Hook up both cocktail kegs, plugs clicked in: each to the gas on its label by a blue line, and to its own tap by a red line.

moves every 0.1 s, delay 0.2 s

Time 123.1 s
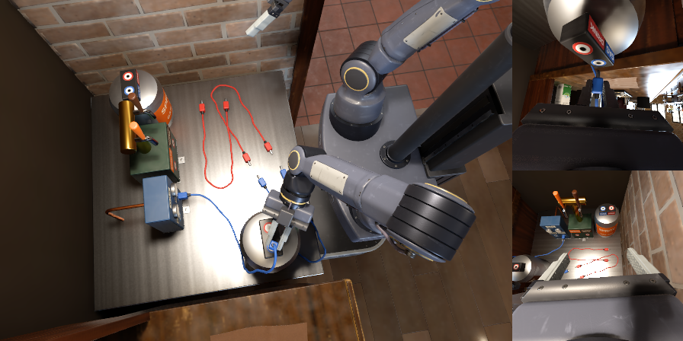C572 R490661398435574485477500597110e605624390 L509718273471564429592500462019e560623273

hold
hold
L500503500
L500507499499500499500
L500509499
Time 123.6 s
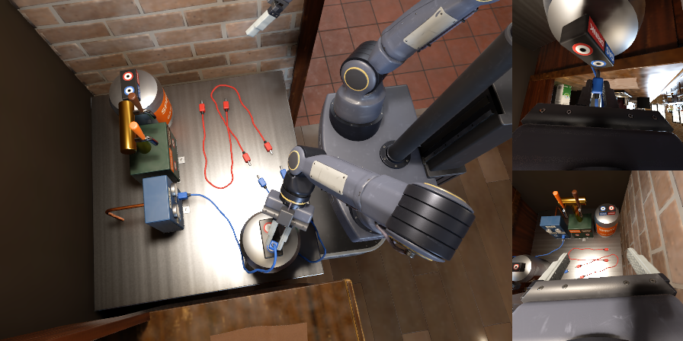C572 R490661397435574485477500597110e605624390 L509718273471564429592500462019e560623274

L501508500
L501507500
L501506500
L501504499
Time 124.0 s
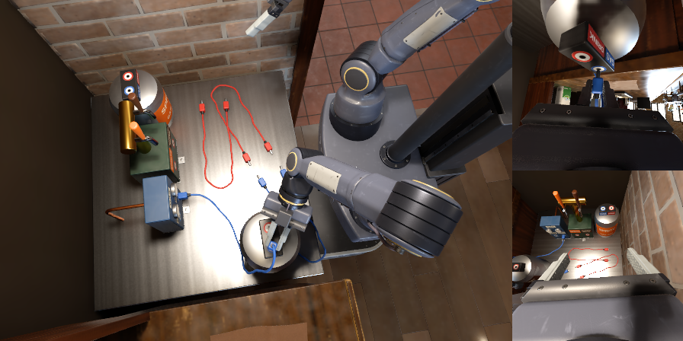C572 R490661397435574485477500597110e605624390 L509721273471564429592499462019e557624275

hold
hold
L501505499
L501509499
